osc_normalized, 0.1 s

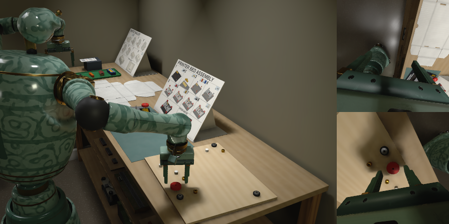R 148 -609 48, 1 1 -100, -57 82 0, 58. L 463 286 239, 0 0 -100, 78 -62 0, 110. Base. Camera -659 -1074 720, 78 48 -41, 53 -85 1

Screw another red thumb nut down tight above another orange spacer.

[0.002, -0.001, -0.028, 0.000, 0.000, 0.000, 0.12, 0.000, 0.000, 0.000, 0.000, 0.000, 0.000, -1.00, 0.000, 0.000, 0.000]
